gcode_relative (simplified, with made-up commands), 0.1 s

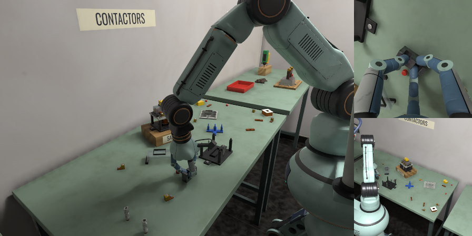R 345 280 34, -1 -24 -97, 4 97 -24, 14, tips 0 -16 146, 12 8 146, -11 8 145. Base. Camera 3 807 512, 54 -74 -41, -81 -58 -3

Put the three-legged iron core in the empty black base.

G91 G1 X0.0 Y0.0 Z0.0 A0.0 B0.0 C0.0 S0.0
